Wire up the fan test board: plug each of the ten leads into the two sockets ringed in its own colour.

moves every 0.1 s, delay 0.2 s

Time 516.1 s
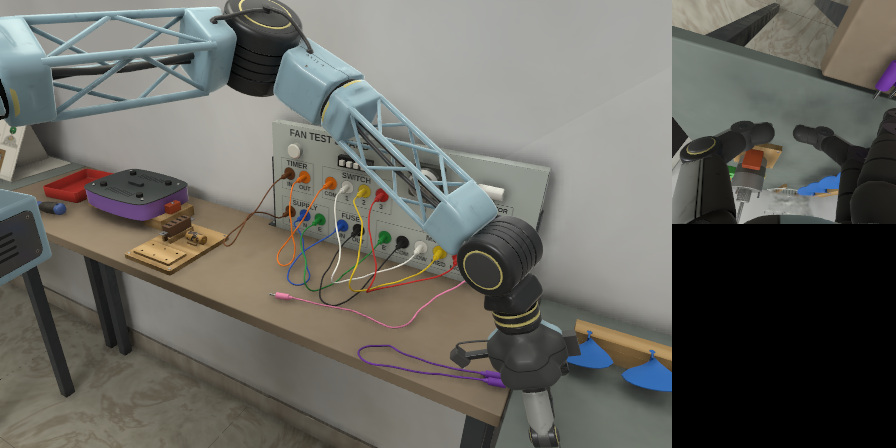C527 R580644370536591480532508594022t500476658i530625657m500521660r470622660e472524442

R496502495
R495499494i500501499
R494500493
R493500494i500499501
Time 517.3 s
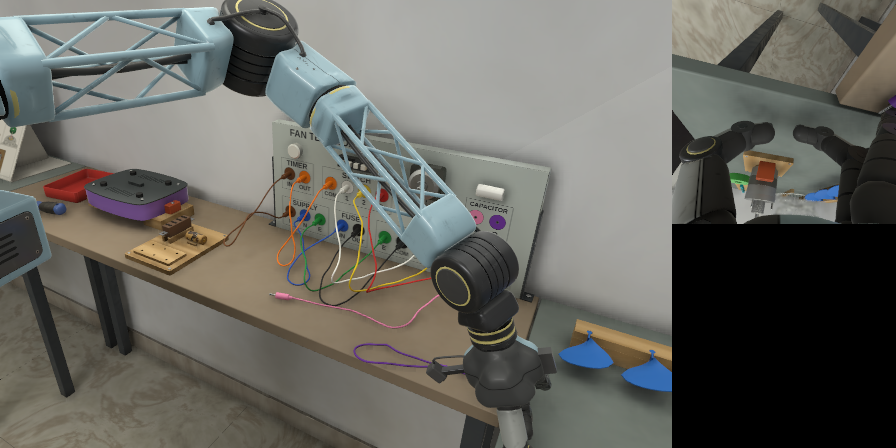C527 R571646366536591480533508594022t500476658i530623658m500521660r470622660e471525444

R489500502
R495500507i500502498
R500500511i500500501
R503500513
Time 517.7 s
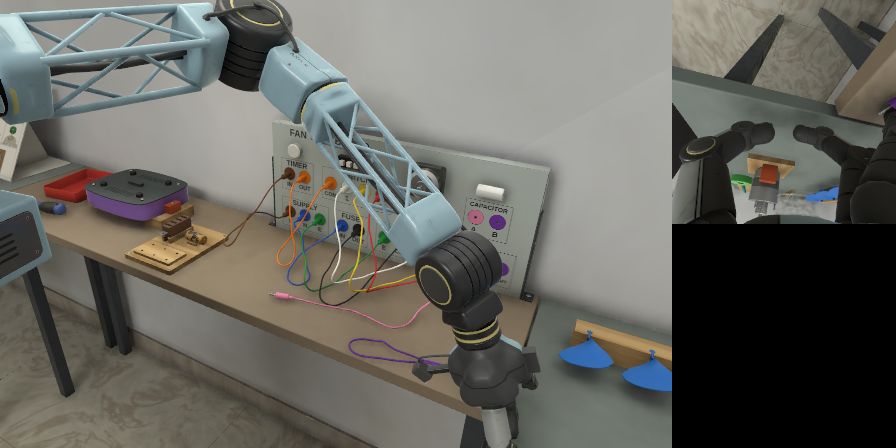C527 R566646367535591480533508594022t500476658i530625656m500521660r470622660e468523446

R503500513
R503500513
R503500513
R503500513
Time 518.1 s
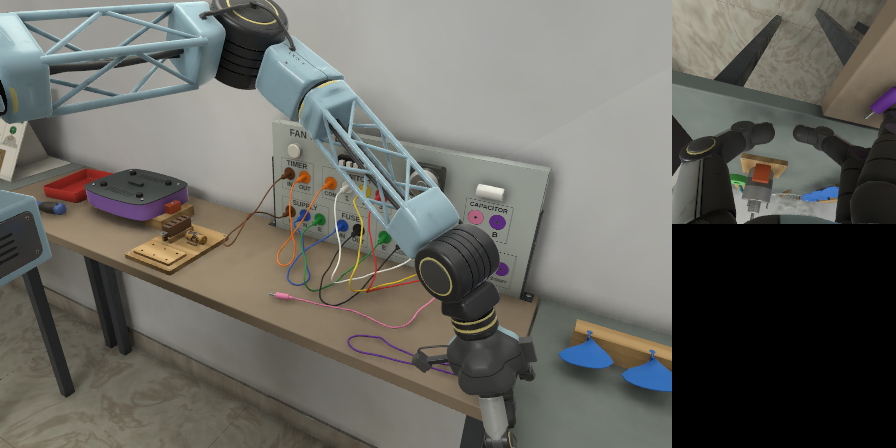C527 R567646372535591480533508594022t500476658i530625657m500521660r470622660e467523448

R502499511500499499500i500500499
R502491504501498498500i500501499
R502483500502496496500i500501499e497490502
R503480510502493493500
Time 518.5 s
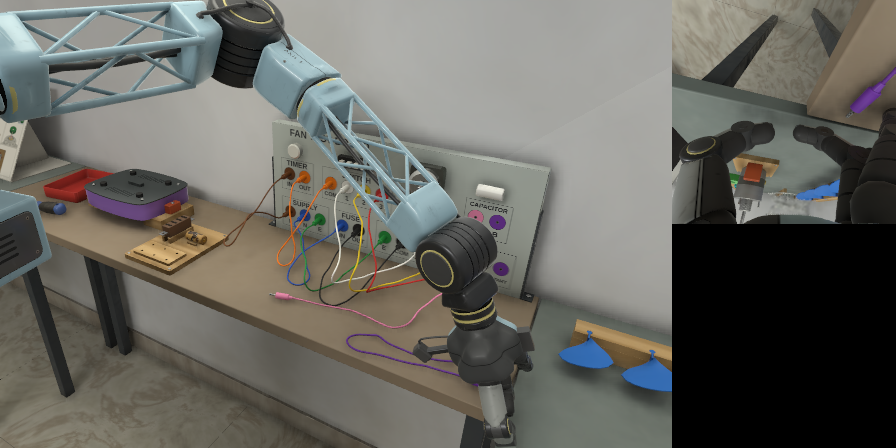C527 R569646377536591480532508594022t500476658i530624657m500521660r470622660e465523450

R502485528503490490500i500499501
R502489546504488488500e470508524
R502491553504487487500e462518529
R502493557505487486500e461527528
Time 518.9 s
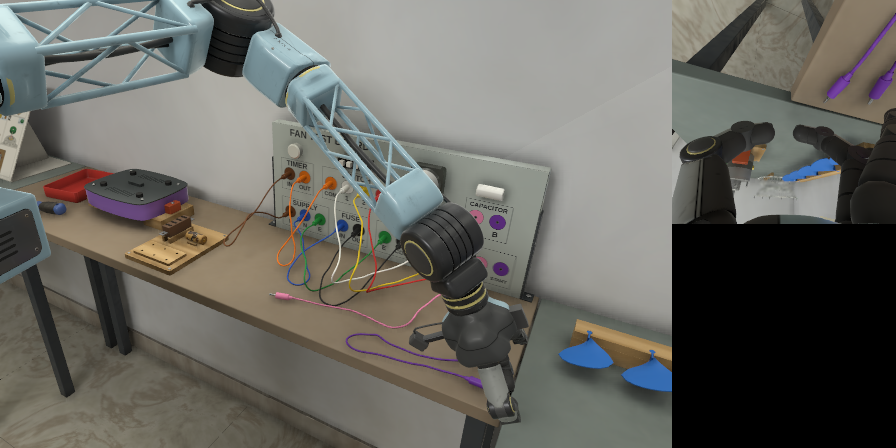C527 R570639384547587488522501597022t500476658i530625656m500521660r470622659e461519453

R501493555505488487500e463528525
R502494545505490489500
R501496532504492493500
R500499516503496496500
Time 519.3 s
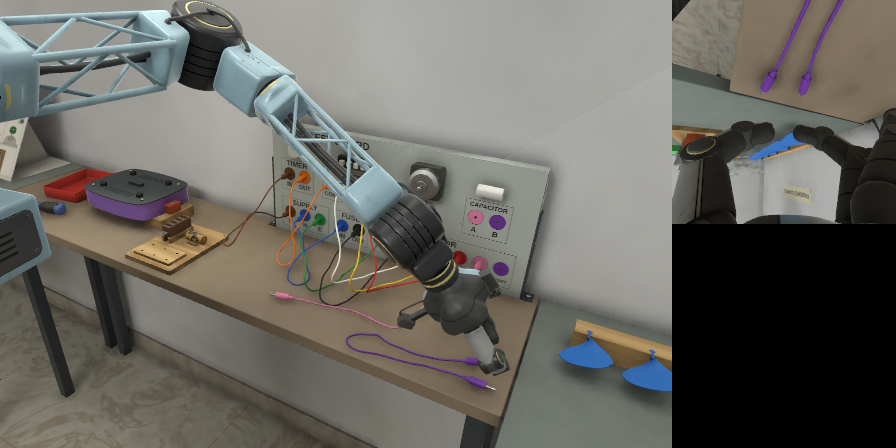C527 R571635406563578503505492600022t500476658i530625657m500521660r470622659e446527463

hold
hold
hold
R495500493500506500500
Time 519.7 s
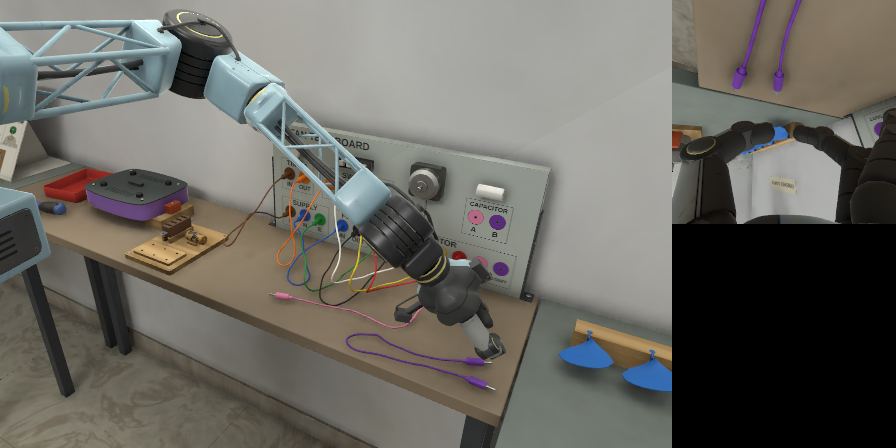C527 R571635413566574509499489599022t500476658i530625657m500521660r470622659e441531466

R489499486500513500500
R484498483500517500500
R483498482499518500500e489482505
R485499482499517500500
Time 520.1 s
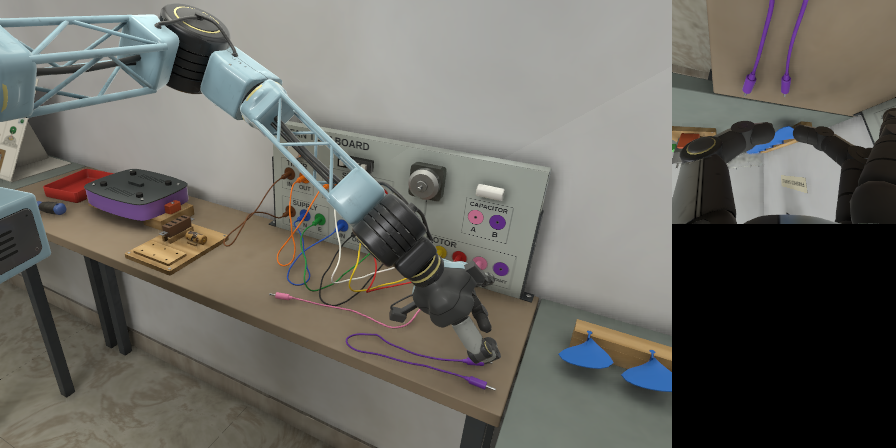C527 R568635409567574502510488599022t500476658i530625657m500521660r470622659e439529467

R487499486499515500500
R492497491500510500500
hold
hold
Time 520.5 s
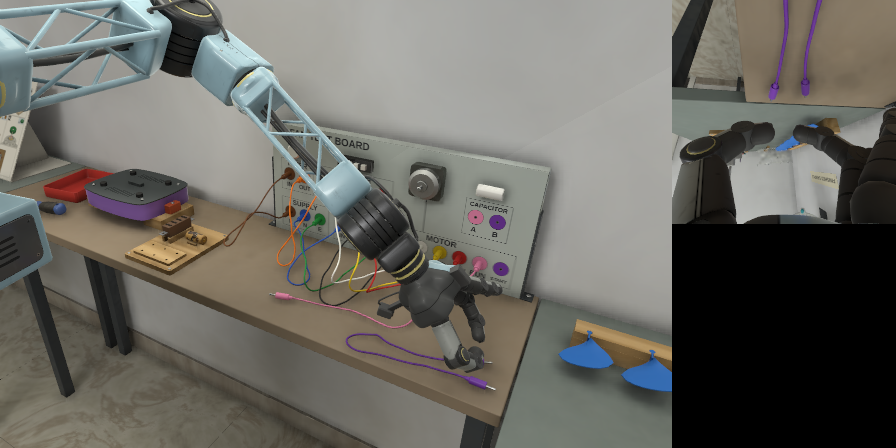C527 R562634402566574486533488594022t500476658i530625657m500521660r470622659e437521468

hold
hold
R501510500
R501520499
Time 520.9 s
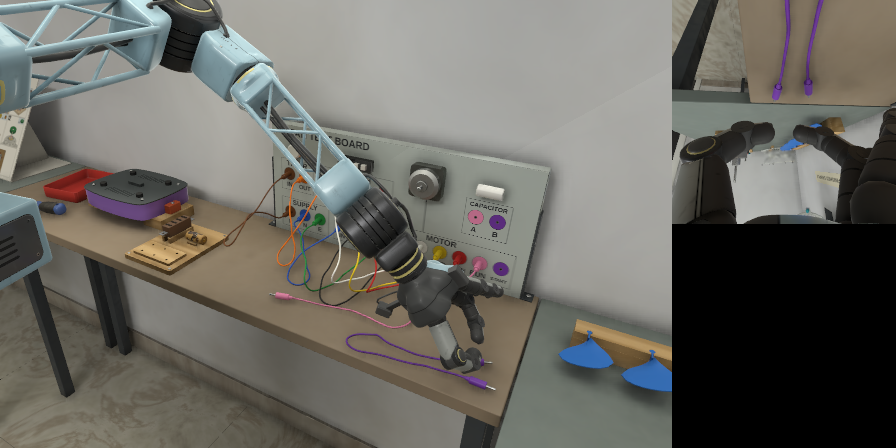C527 R562634402566574485534489594022t500476658i530625657m500521660r470622659e437520468

R501527498
R500527499
R500523500500500500500
R500518500e498520501
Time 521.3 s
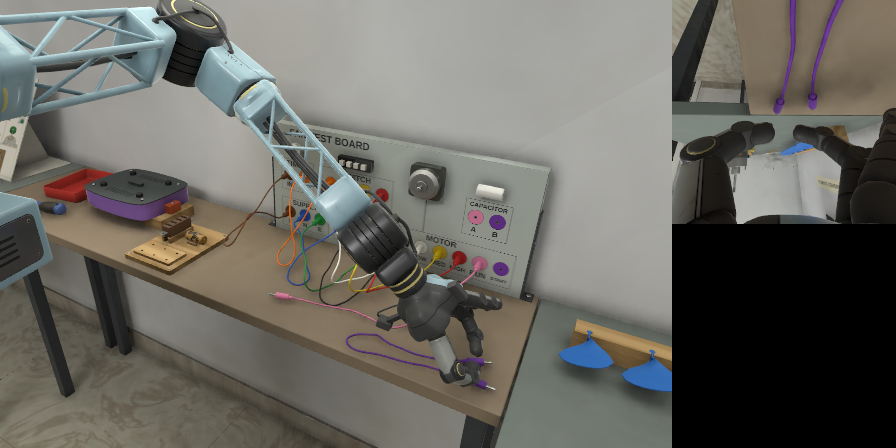C527 R563642401565574485534489593022t500476658i530625657m500521660r470622659e438526467

R500509499e498511501
R499503500e498504501
hold
hold
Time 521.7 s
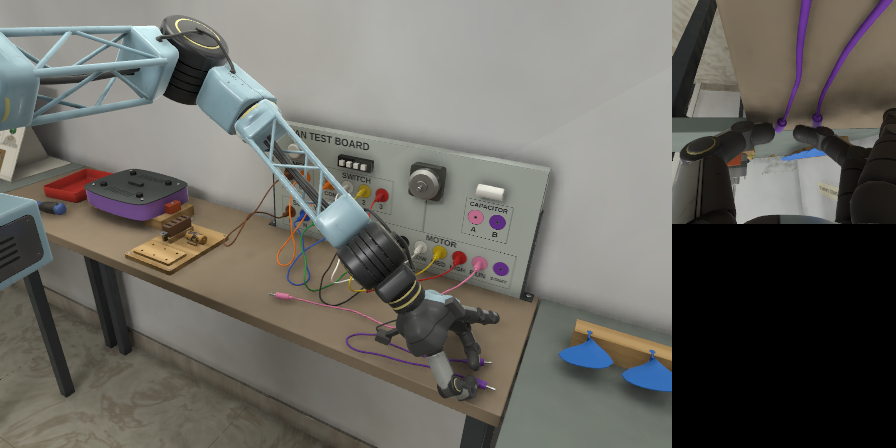C527 R563648401565574485534489593022t500476658i530625657m500521660r470622659e438534468

R500505500
R500509500
R500510500
R500509501
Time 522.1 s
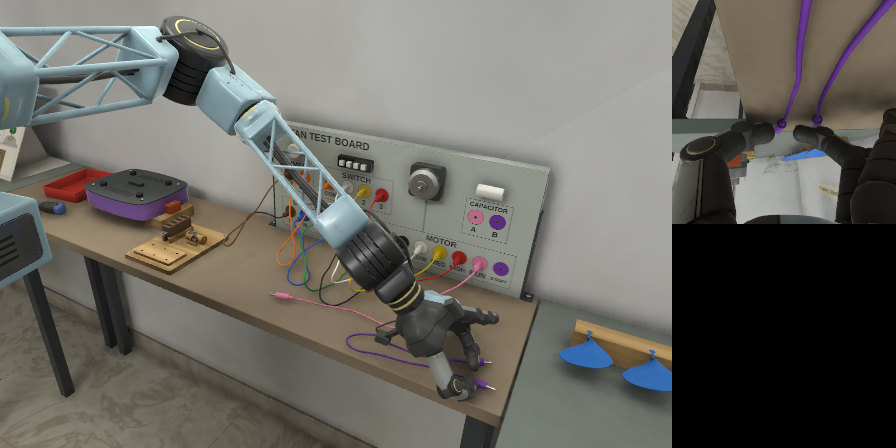C527 R562649401565574485534489593022t500476658i530625657m500521660r470622659e438534468

R500509501t500502501m500496500r500503497
Rt500503502m500495500
hold
Rm500495500r500503497
